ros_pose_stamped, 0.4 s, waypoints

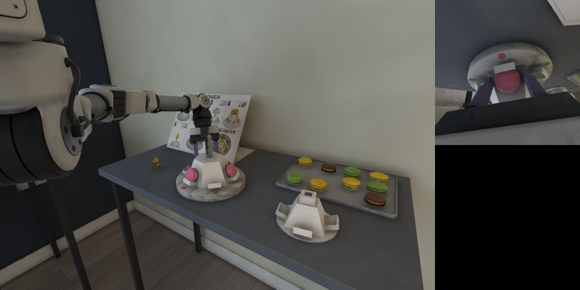R 790 36 907, -42 -27 -87, 54 -84 0, 62. Base. Camera 104 -311 1225, 87 38 -32, 39 -92 -5
pose: {position: {x: 0.7904, y: 0.0357, z: 0.9073}, orientation: {x: 0.927, y: 0.273, z: -0.247, w: 0.075}}
gripper: {position: 0.0623}
base: {forward: 0.0000, left: 0.0000, turn_left: 0.000}

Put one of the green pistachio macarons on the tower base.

pose: {position: {x: 0.8115, y: 0.0443, z: 0.9455}, orientation: {x: 0.928, y: 0.273, z: -0.243, w: 0.074}}
base: {forward: -0.0003, left: -0.0001, turn_left: 0.000}
